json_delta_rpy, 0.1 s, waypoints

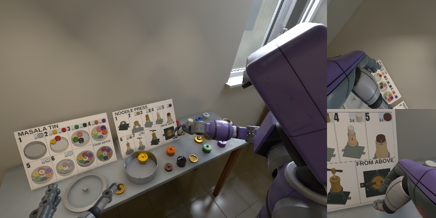R 486 -397 934, 46 27 -85, 50 -86 0, 11, tips 15 29 125, 16 66 126, 7 43 74, -10 40 66. L 428 245 1333, 47 -86 -18, -87 -49 10, 96, tips 15 12 123, 21 -106 124, 4 -106 125, -13 -107 122. Base. Camera 235 318 1631, 37 -75 -55, -88 -47 6

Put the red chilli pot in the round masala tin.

{"right": {"position": {"x": -27.8, "y": -98.9, "z": -1.3}, "rotation": {"roll": -0.6, "pitch": 0.8, "yaw": 1.0}, "thumb": {"thumb_x": -0.1, "thumb_y": 0.1, "thumb_z": 0.0}, "index": {"index_x": -0.1, "index_y": -0.1, "index_z": 0.0}, "middle": {"middle_x": -0.1, "middle_y": 0.0, "middle_z": -1.3}, "ring": {"ring_x": 0.0, "ring_y": 0.0, "ring_z": 0.1}}, "left": {"position": {"x": -0.4, "y": 0.1, "z": 0.6}, "rotation": {"roll": 0.0, "pitch": 0.2, "yaw": 0.2}}, "base": {"forward": 0.3, "left": -0.4, "turn_left": 0.0}}
